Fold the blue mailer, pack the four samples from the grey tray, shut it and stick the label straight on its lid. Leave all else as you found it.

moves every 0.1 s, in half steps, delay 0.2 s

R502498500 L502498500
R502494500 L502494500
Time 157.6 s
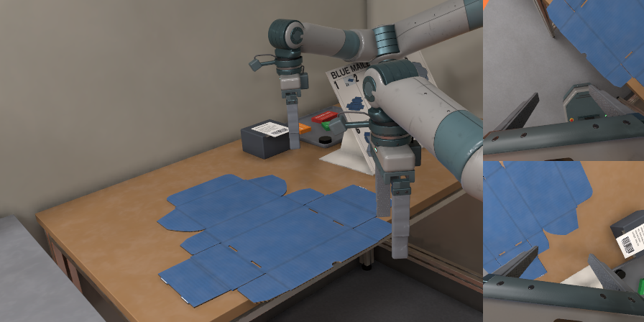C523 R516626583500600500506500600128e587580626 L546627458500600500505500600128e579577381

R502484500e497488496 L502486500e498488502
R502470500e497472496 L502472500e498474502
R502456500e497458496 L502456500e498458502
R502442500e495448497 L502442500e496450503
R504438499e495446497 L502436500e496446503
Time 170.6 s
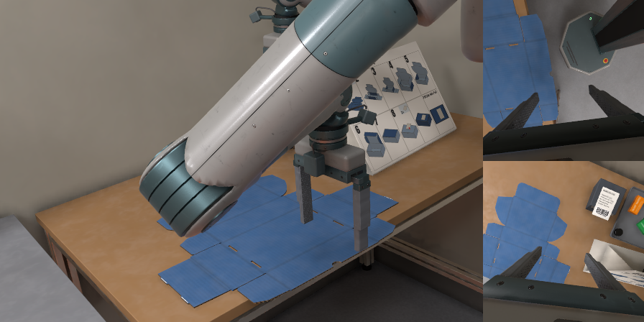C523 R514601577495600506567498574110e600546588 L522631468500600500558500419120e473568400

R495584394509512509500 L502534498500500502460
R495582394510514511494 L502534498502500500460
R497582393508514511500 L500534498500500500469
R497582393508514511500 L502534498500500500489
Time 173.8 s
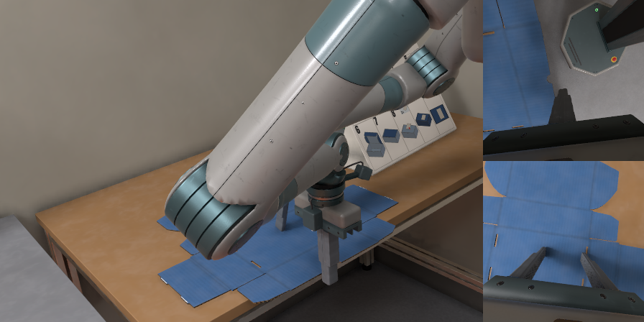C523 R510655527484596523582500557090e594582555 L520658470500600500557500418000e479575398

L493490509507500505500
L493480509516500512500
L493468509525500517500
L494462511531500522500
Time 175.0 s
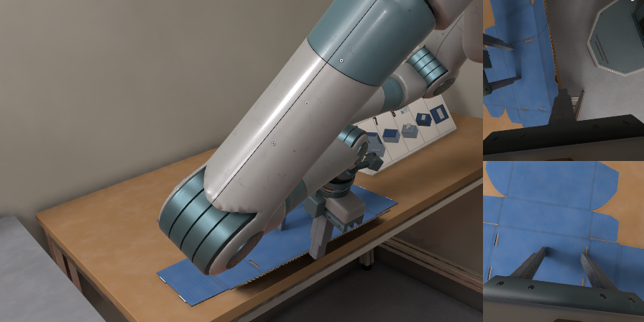C523 R510655528484596523582500557090e594582555 L515645478486594531555533423000e477572387

L453496567515504480500e466462503
L451504568514502482500
L453516564510502486500
L456526557509500491500
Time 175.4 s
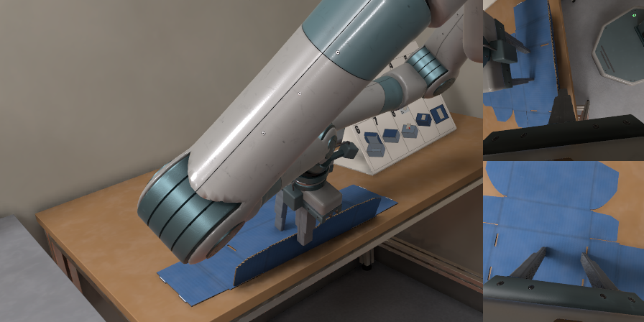C523 R510655528484596523582500557090e594582555 L509643487498592539557533424000e472566387

L469524539
L484512514500500498500
L506486473492500499500
L518468433483502496500
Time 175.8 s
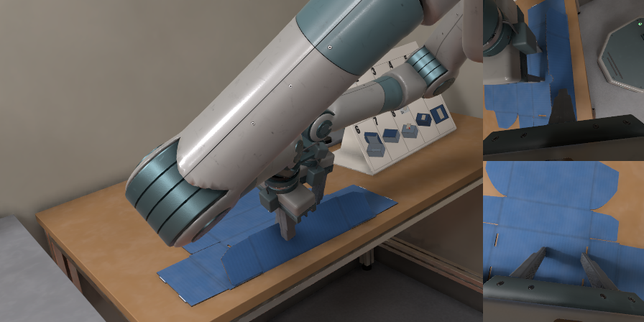C523 R510655528484596523582500557090e594582555 L503646496504590543558533425000e470565391

L514466399476502491500
L500478389476498487500
L484490405479478483500
L478496430485456480500
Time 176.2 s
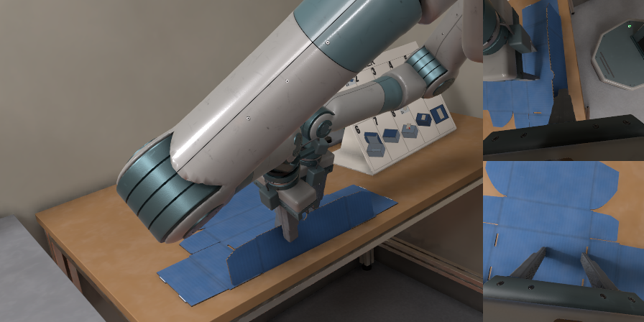C523 R510655528484596523582500557090e594582555 L505642488507593536558526423000e468562387

L471498452489438477500
L468500460489430477500
L467502464489428477500
L467506466489430479500
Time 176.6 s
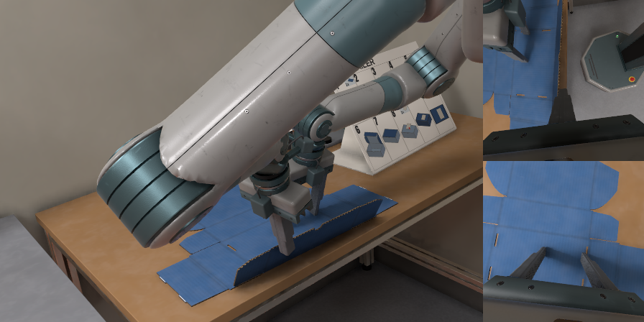C523 R510655528484596523582500557090e594582555 L501641474511595529575511434000e468557377

L465508467489430479500
L463512469491430479500
L463516471491428479500e510498470
L464520473491428479500
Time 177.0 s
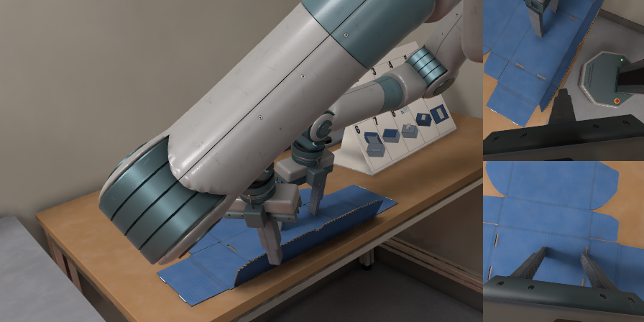C523 R510655528484596523582500557090e594582555 L495642468512596527596496471000e470557369

L467526479489430479500
L471530482489430479500
L480538491489430479500
L490540497491434481500
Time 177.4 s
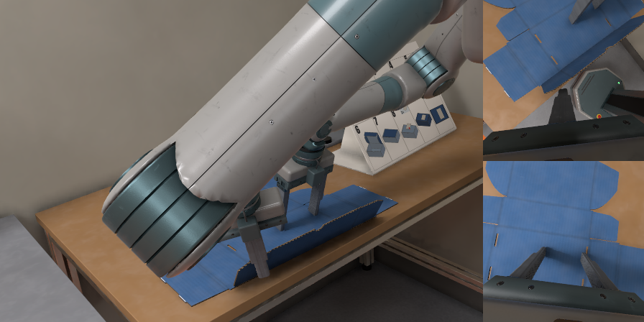C523 R510655528484596523582500557090e594582555 L488645463512596527598483515000e472557364

L496532503494454487500
L498516502497476494500
hold
hold
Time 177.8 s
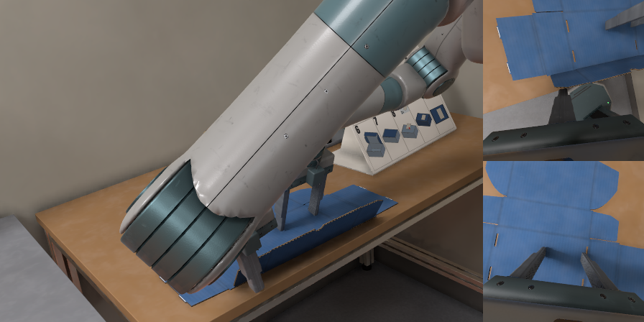C523 R510655528484596523582500557090e594582555 L486652462514595526581474552000e476562364

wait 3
L502498502
hold
hold
L484500529498500498500
L466500556496502499500
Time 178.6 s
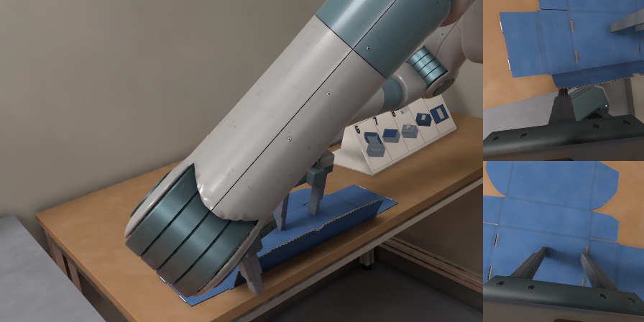C523 R510655528484596523582500557090e594582555 L485652462513596526580474554000e476562364

L453500578495502497500
L456500583493502495500
L474498587493502495500
L495498590491502495500
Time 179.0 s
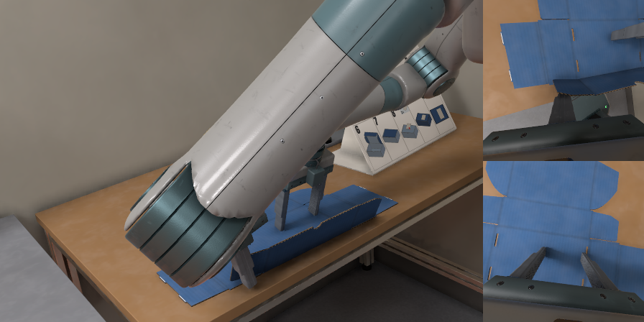C523 R510655528484596523582500557090e594582555 L481653469514596525580474553000e474564371

L523498588491502495500
L546498580491500495500
L568498561491500495500
L582498538491500495500e512518557
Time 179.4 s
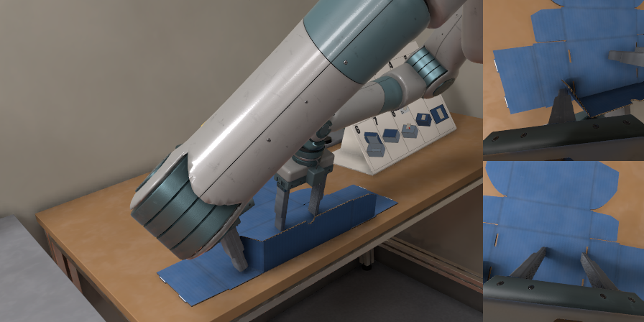C523 R510655528484596523582500557090e594582555 L479653486519596519580474554000e473568392

L590500507491502495500
L585494484491502495500
L543466488492502499500
L493432507495500505500
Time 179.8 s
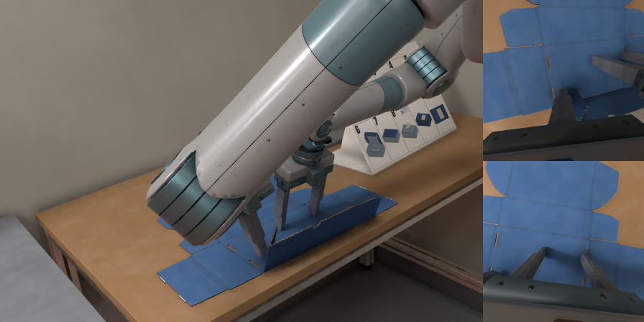C523 R510655528484596523582500557090e594582555 L493653491522597514580474555000e475571399

L451408527495500509500
L434408532493500509500
L418426532493500509500
L403450530493500509500
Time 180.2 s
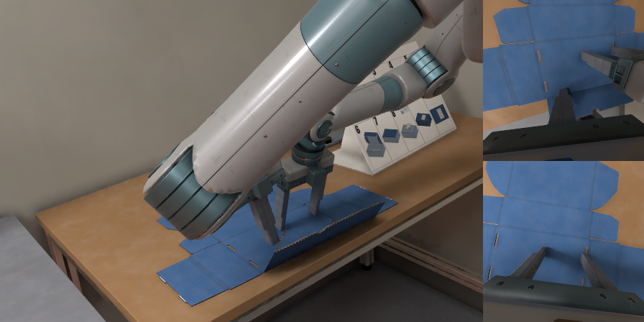C523 R510655528484596523582500557090e594582555 L492642492519598510580479555000e471566403

L390480532494500511500
L385504531494500511500
L383522531494500513500
L385530531494500513500e495478559
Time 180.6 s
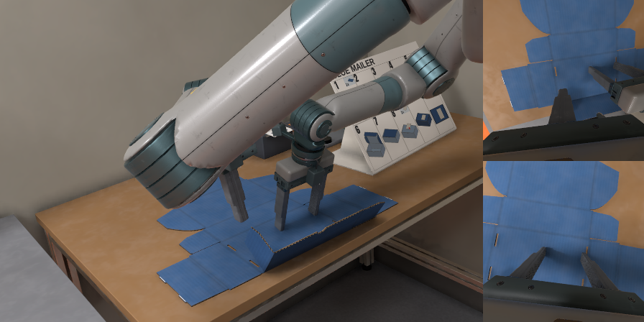C523 R510655528484596523582500557090e594582555 L478634497514599507581485556000e467561408

L387538531494500513500e497478565
L391546526494500513500e504486570
L398560521496500513500e514498571
L411570515496500513500
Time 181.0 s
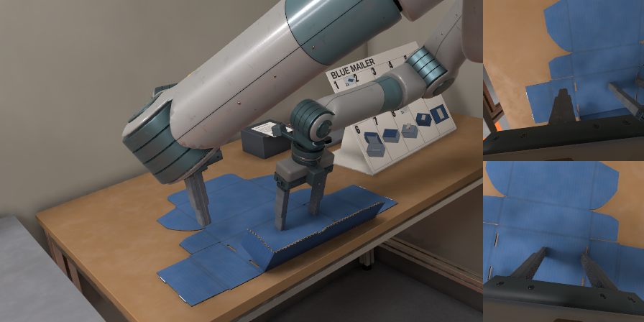C523 R510655528484596523582500557090e594582555 L458638503508600503582492556000e466557418

L441554509497500510500
L470530502
hold
hold
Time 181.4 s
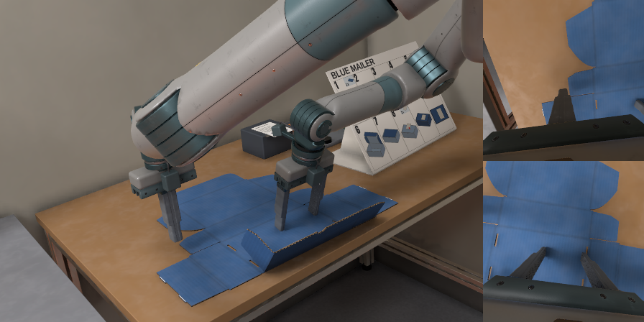C523 R510655528484596523582500557090e594582555 L442649506502600500582499557000e469557430

hold
L505514503
L507528505
L509538505
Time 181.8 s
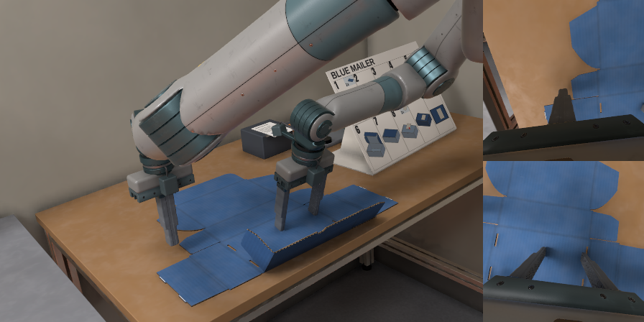C523 R510655528484596523582500557090e594582555 L441650506500600500582500557000e469557430

L509536505500500502500
L518524512
L527512518
L524502515
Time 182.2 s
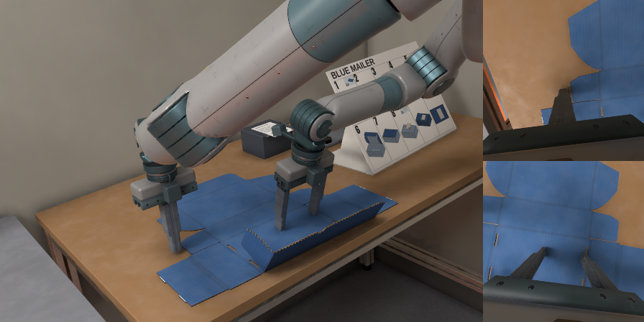C523 R510655528484596523582500557090e594582555 L442655507500600500582500557000e471559432

hold
L515494508505502491500
L515484508510502484500
L518472510517500475500
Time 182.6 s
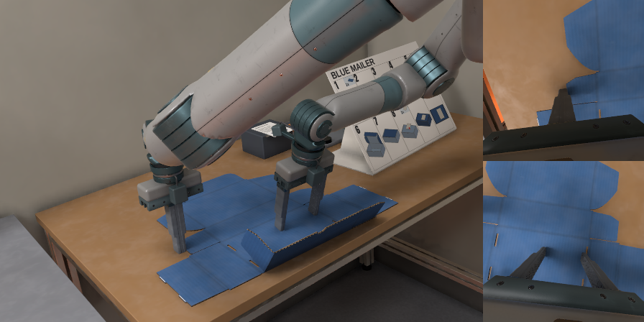C523 R510655528484596523582500557090e594582555 L444656508499600500582501557000e473560433

L520464509522500469500
L522462513525500464500
L526462514525502464500
L531464518520502471500
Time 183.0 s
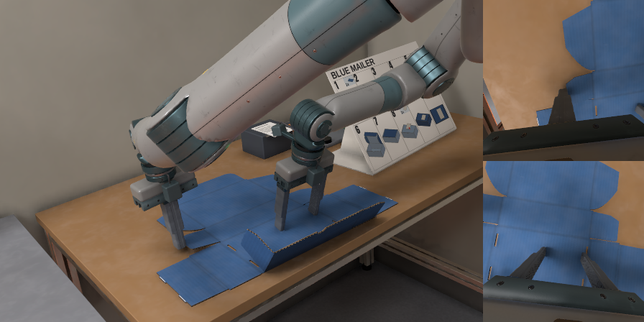C523 R510655528484596523582500557090e594582555 L444653509509599507582489557000e471560430

L535466521513502480500
L540476524
L546484528
L551494533e506504513
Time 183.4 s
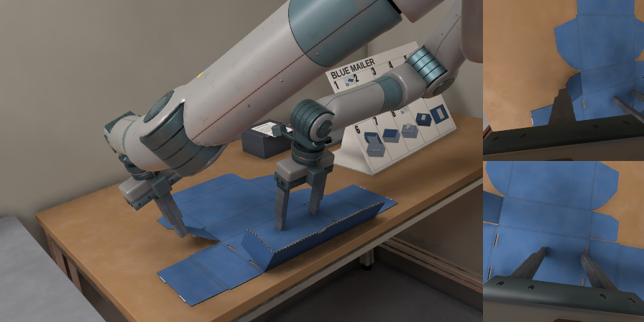C523 R510655528484596523582500557090e594582555 L447646511526595518578469554000e469559426

L554496537e507504517
L550494535
L556498536
L556510536
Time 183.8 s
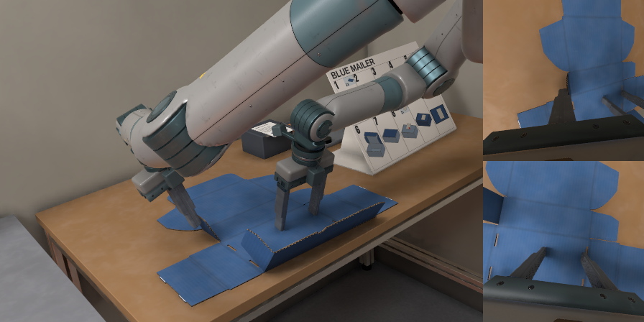C523 R510655528484596523582500557090e594583555 L455644516527594519578467553000e470560427

L556520536500500500514
L554532537497500505508
L556540538493500509514
L556546538487500520500
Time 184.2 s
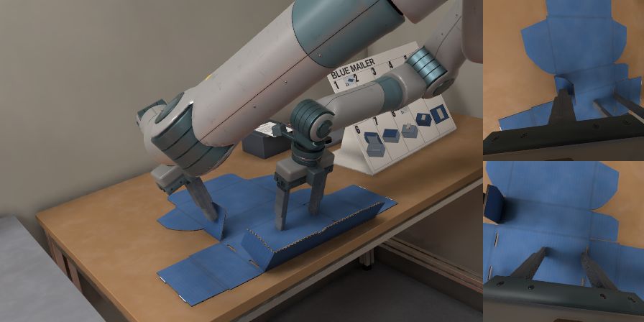C523 R510655528484596523582500557090e594583555 L464645522527594519578467553012e473562431

L552546535483500525526
L536534525484500527500
L516514512487500522500
L508488503501500520500
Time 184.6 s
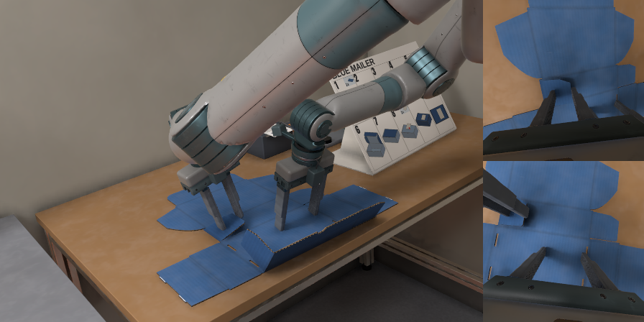C523 R510655528484596523582500557090e594582555 L473653528519597513581477555047e479565439

L499462492513498520508
L479450469520496527500e456500405
L468454446525496533517e455500385
L472476419527498534500
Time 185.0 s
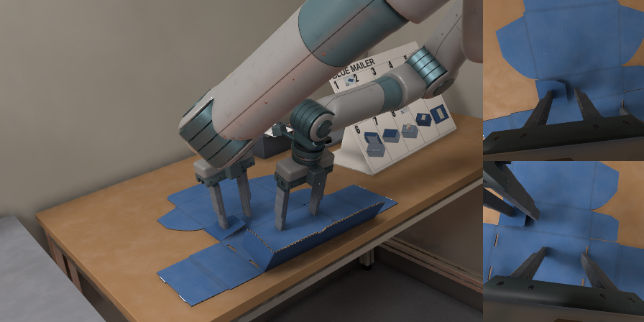C523 R510655528484596523582500557090e594583555 L474650529502599511582492556056e477565436

L483494399529500532517
L501510397533500530500
L516520405534500527500
L531528419534500525500
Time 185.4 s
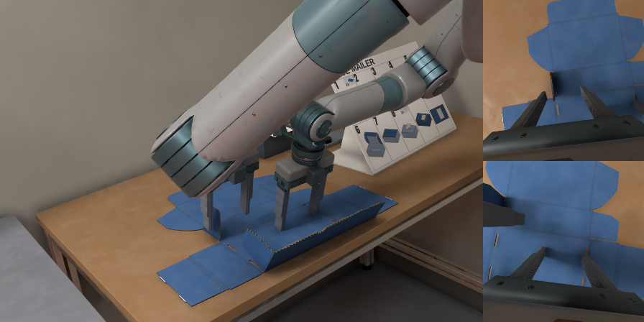C523 R510655528484596523582500557090e594582555 L470646515482595527583499556090e473568411

L533532433532500524500
L526540456522500515500
L513544478
L503534495
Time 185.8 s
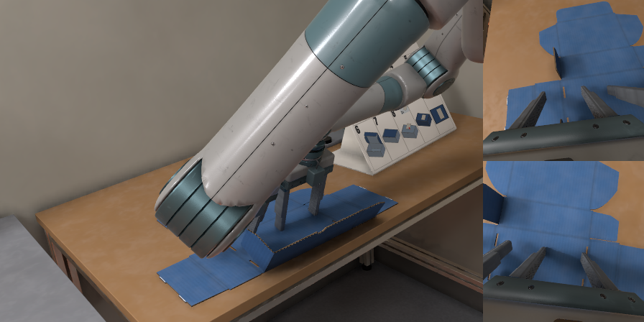C523 R510655528484596523582500557090e594582555 L475651502469584545583500556090e480575389

hold
L500520500498500500500
hold
hold
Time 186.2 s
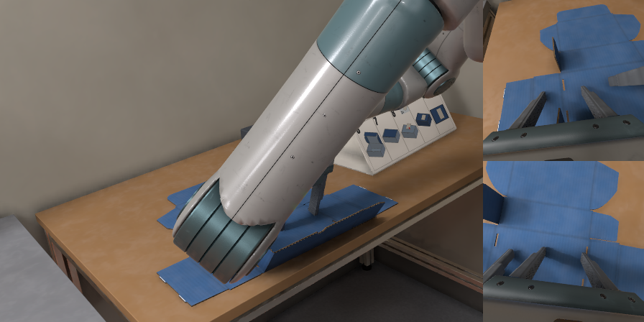C523 R510655528484596523582500557090e594582554 L476654500467581548583500556090e482577388

R514474496494498501490e511492521
R529432492490498503460e526484537
R559404489489498506463e552480551
R588406483487498506462e574484552
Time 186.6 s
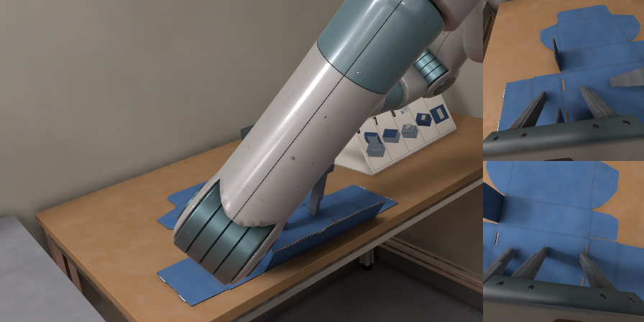C523 R512651527483596521582502557054e595581557 L476654500467581548583500556090e482577387

R614426481487498506500e596488547
R624438480487498506482e605490541
R628452475487500506500e610490534
R631464467486500504500e611490526
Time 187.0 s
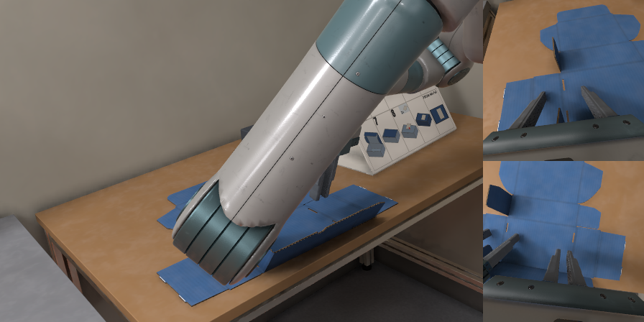C523 R529637524479597514581510558000e610579565 L476654500467581548583500556090e482577387

R629482455486500504500
R625502445486498504500
R607536444489498506500
R581564448489498506500
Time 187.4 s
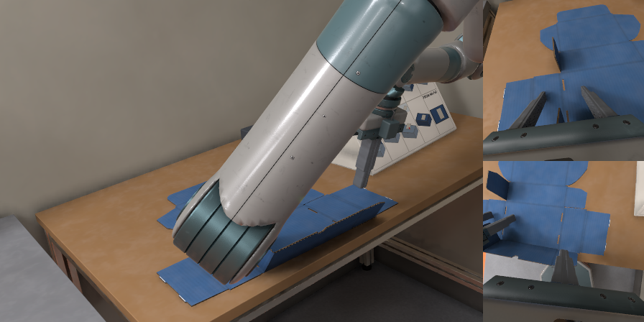C523 R550633517475597506581517557000e630578568 L476654500467581548583500556090e482577387

R537596464487500506500e564506481
R495608482487500506500e531506487
R460584520490500503500
R446546548
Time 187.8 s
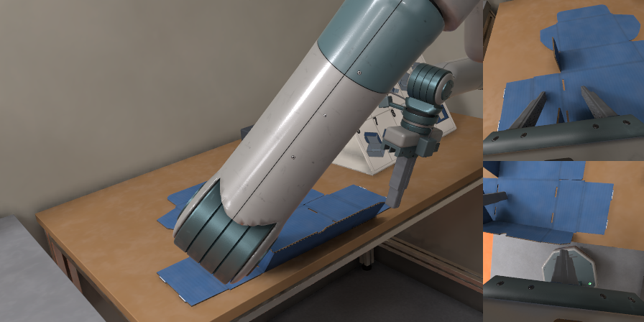C523 R560647510472596499580524556000e643580565 L476654500467581548583500556090e482577388

R440512571496498499500
R439500578493498497500
R428508571493500493500
R416508549491500493500e428486521
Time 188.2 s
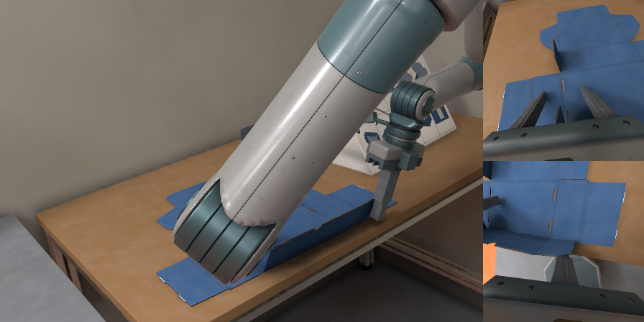C523 R552651517471596496579526556000e641578567 L475654500467581548582500557090e482577388

R409498515491498493500
R409498489491498493500
R417498458491498493500
R432498435491500493500
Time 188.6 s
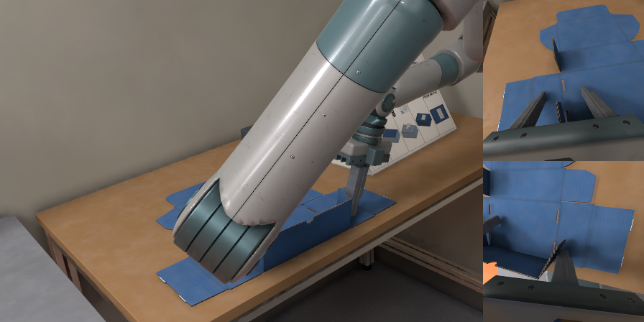C523 R536653524476597490580526555000e626576571 L475654500467581548582500557090e482577388

R459498415491500495500
R485492413491500495500
R497466454497498494500e469502492
R495432509503498493500
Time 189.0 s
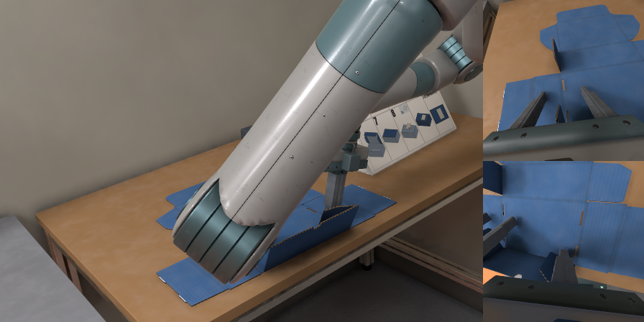C523 R527653514479597485580525554000e615579566 L475654500467581548582500557090e482577388

R490412556507500491500
R491408576506500489500
R499426591506500489500
R505448604507500491500
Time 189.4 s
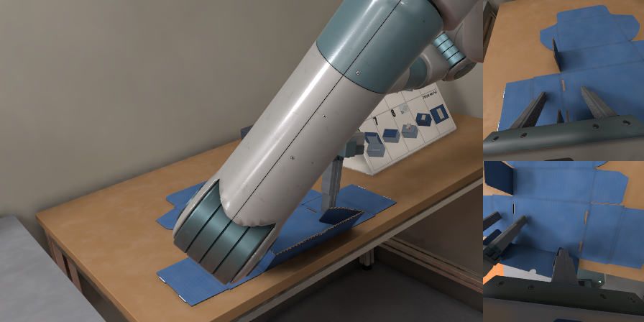C523 R526642515483598487581521554000e610577567 L475654500467581548582500557090e482577388

R513480615509500491500
R514504621509500491500e518458542
R514522621508500489500e515462534
R511530620508500489500
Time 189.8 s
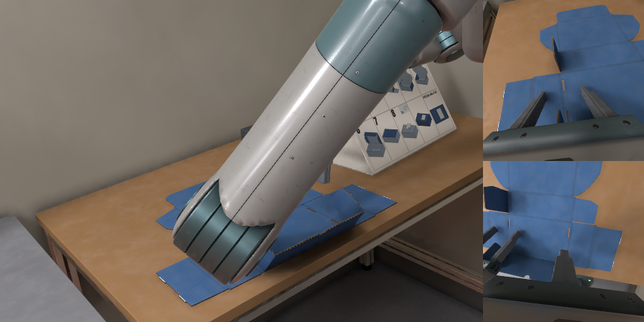C523 R527634535490599492582513555000e611567577 L475654500467581548582500557090e482577387

R511538618509500491500
R515546615509500491500
R517562605509500491500
R517568588509500493500
